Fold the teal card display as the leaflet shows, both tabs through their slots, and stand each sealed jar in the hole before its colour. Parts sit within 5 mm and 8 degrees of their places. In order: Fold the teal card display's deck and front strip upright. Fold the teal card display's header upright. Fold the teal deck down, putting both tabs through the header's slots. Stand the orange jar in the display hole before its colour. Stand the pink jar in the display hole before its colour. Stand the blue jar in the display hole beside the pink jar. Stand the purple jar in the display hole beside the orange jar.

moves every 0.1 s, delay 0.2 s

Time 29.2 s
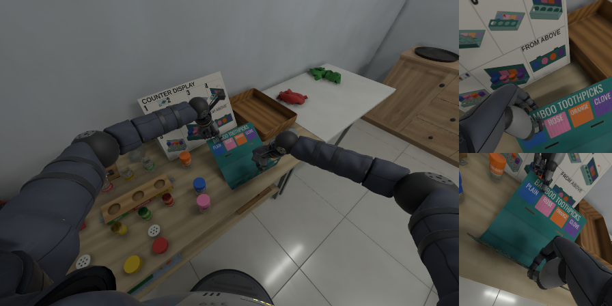C550 R532644353508599485453517586000t516537624i518546620m506545563r490543556l478542551e599577288 L488633387551585486548458423005t515468623i516439624m506456573r490460565l479461559e419574317

Lt500496500i500504500
Lt500495500i501506500
Lt500496500
Lt500496500i501505500
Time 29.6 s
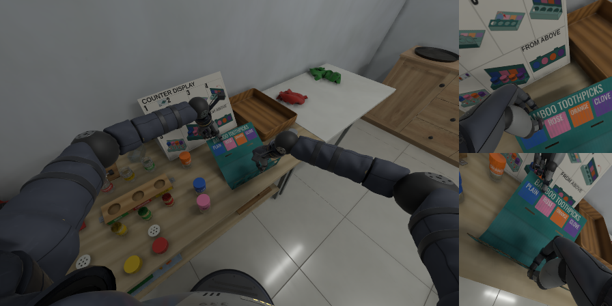C550 R532644353508599485453517586000t516537624i518546620m506545563r490543556l478542551e599577288 L488633387551585486548458423003t515466624i516440625m506456574r490460566l479461560e419574317

Lt500496500i501506500
Lt500499500i500503500
Lt501489496i502512495m500500498r500500499l500500499
Ri503485491 Lt502478490i504523488m500500497r500500497l500500497
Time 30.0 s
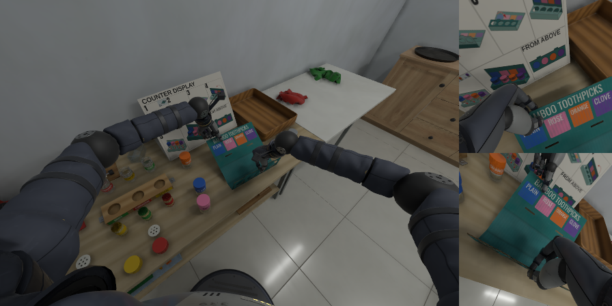C550 R532644353508599485453517586000t516537624i518546620m506545563r490543556l478542551e599577288 L488633387551585486548458423000t515464625i517444627m506456574r490460566l479461560e419574317

Lt503469485i505529484m500500497l501500497
Li505525486m500500497r500500497
Lm500500497r500500497l501499498
Lm500500497r500500497l501500498
